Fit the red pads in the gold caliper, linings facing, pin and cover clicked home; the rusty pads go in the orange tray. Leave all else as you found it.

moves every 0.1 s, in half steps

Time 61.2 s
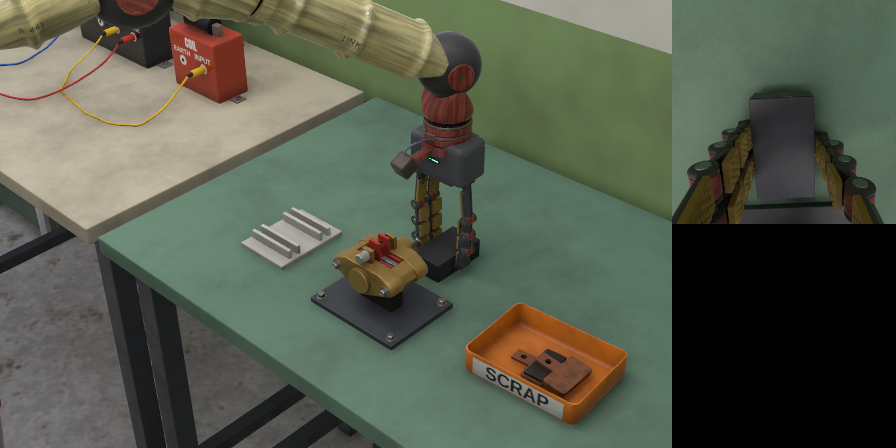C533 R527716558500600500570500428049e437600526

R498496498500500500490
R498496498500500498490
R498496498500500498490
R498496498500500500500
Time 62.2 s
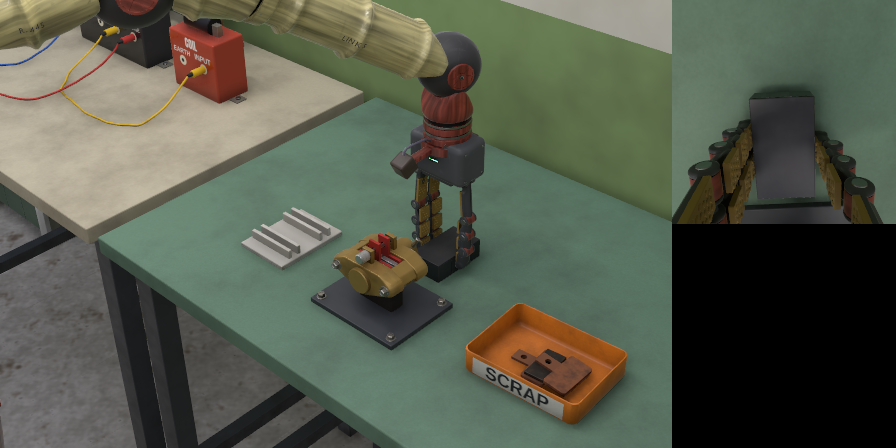C533 R527716558500600500570500428049e437600526

R498462498
R498434498
R496418499
R498404498
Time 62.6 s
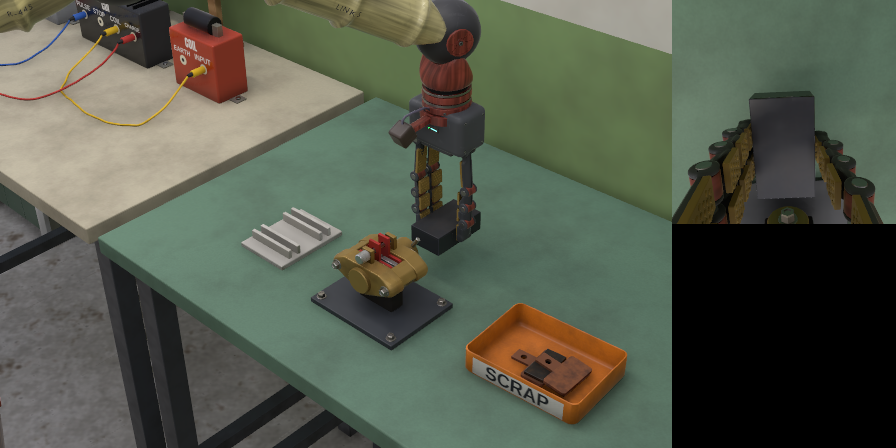C533 R527702558500600500570500428049e434593525

R493406493
R483420482
R469438470
R453460454
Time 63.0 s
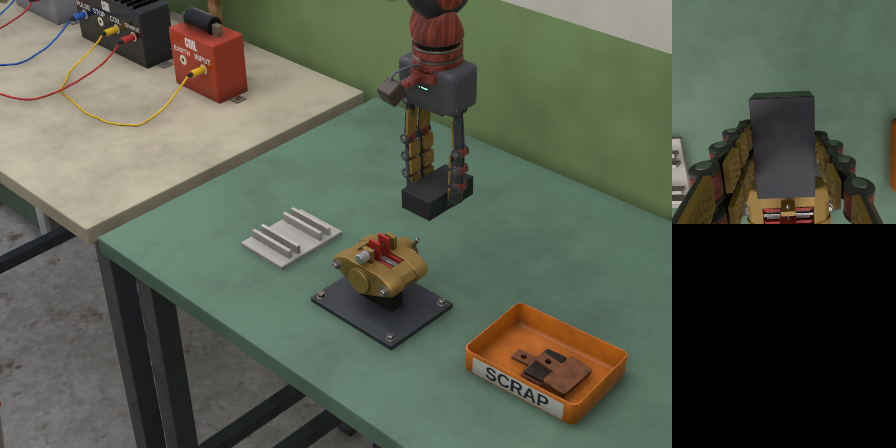C533 R522687553501600500570500428049e429581522

R441476442
R434490435
R434494435
R443498441
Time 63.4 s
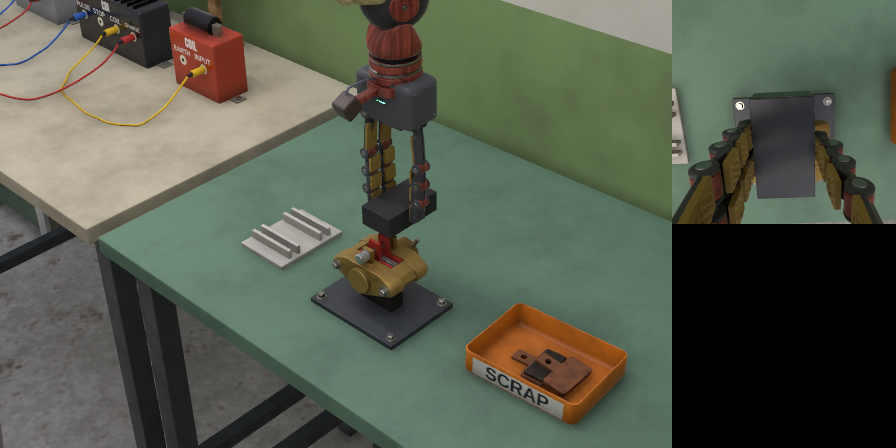C533 R509685540501600501570500428049e419567515

R455498454
R472504472
R484510486
R493510495
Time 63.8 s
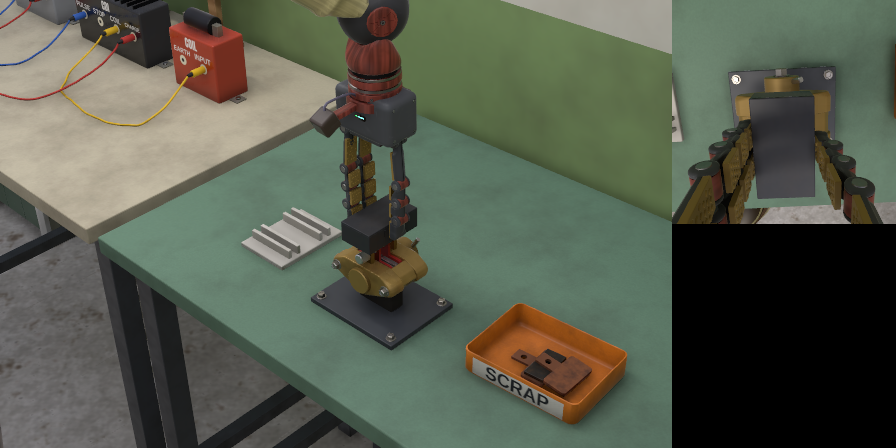C533 R504687535500600500570500428049e416563512

hold
hold
hold
hold
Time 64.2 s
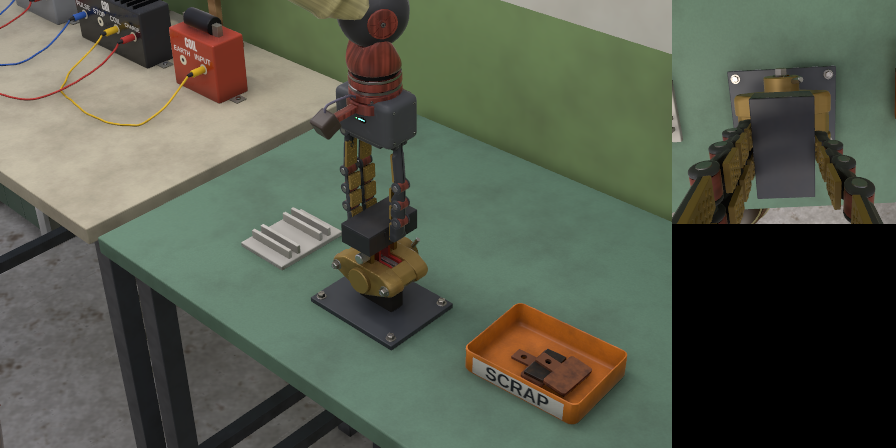C533 R504687535500600500570500428049e416564511

hold
R498498500
R498502500
R498504498498500500500
R498506498
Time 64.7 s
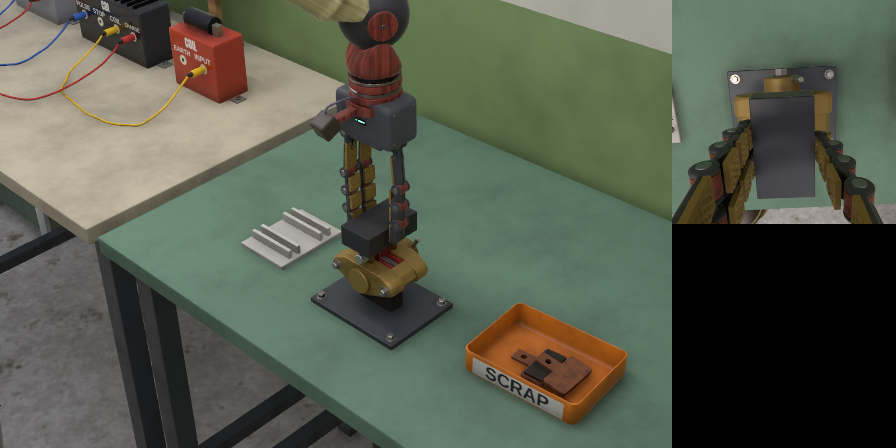C533 R504688535500600499570500428049e416564512

R498508500500500500500
R498508498
R498508498
R498506498
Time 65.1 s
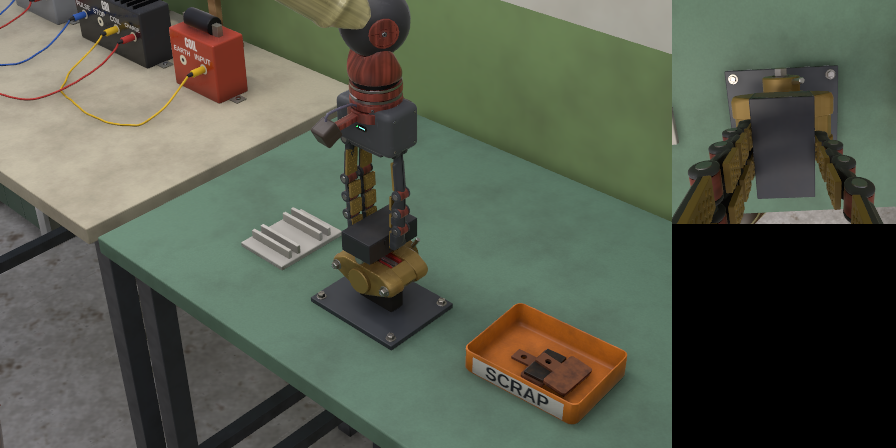C533 R504691535500600499570500428049e417565512

R498508500
R498508500
R498508498
R498508498
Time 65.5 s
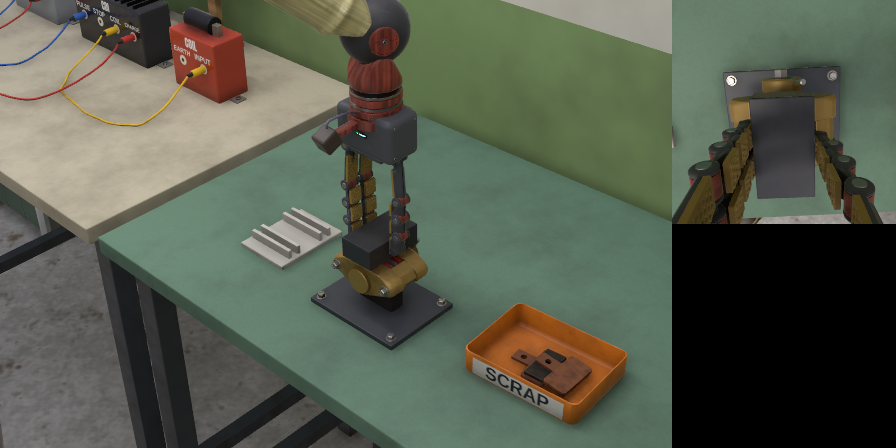C533 R504693535500600499570500428049e418566512

R496508499
R498508498
R498508498
R498512498
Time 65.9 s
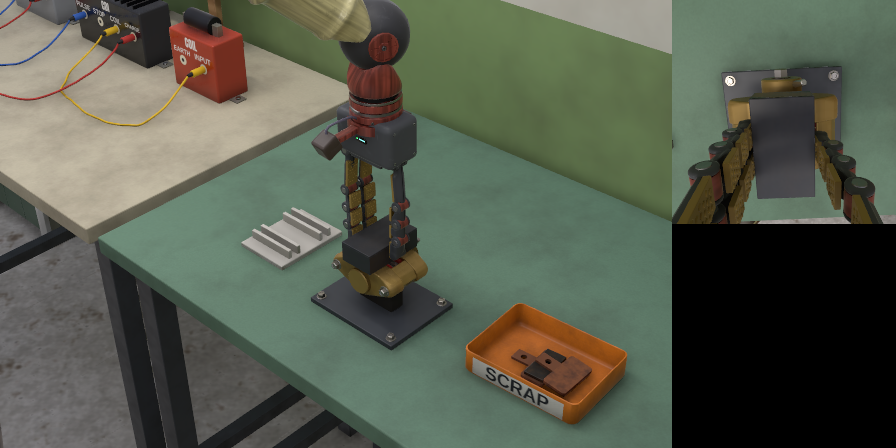C533 R504694535500600500570500428049e418567512

R498518498
R498522498
R498526498
R498530498
